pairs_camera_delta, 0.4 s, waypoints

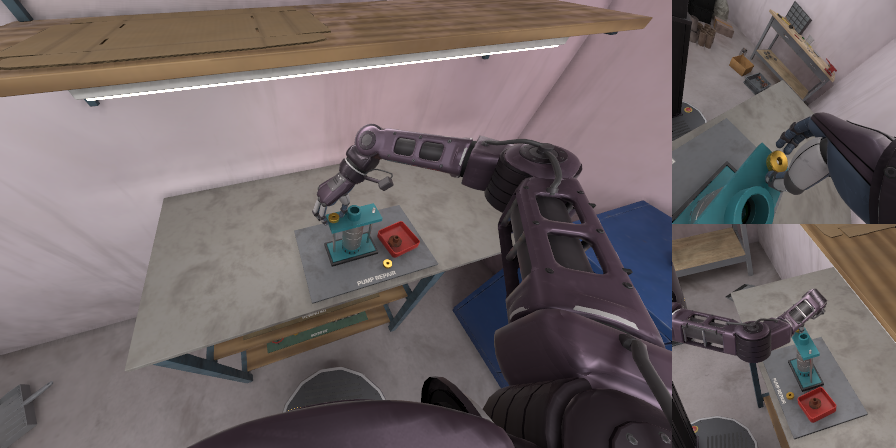R -7 -19 567, -1 62 78, -92 30 -25, 31, tips 13 18 104, 21 62 106, 5 61 105, -8 34 55, -18 33 50. Base. Head -7 52. Camera 1524, 0 -62 -78

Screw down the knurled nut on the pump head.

position x=+1 y=+0 z=-1 rotation rx=+0.2 ry=-0.7 rz=-1.2 grip=-1 thumb thumb_x=+0 thumb_y=+0 thumb_z=+0 index index_x=+0 index_y=+0 index_z=+0 middle middle_x=+0 middle_y=+0 middle_z=+0 ring ring_x=+0 ring_y=+0 ring_z=-1 little little_x=+0 little_y=+0 little_z=+0 | base forward=+0 left=+0 turn_left=+0.0
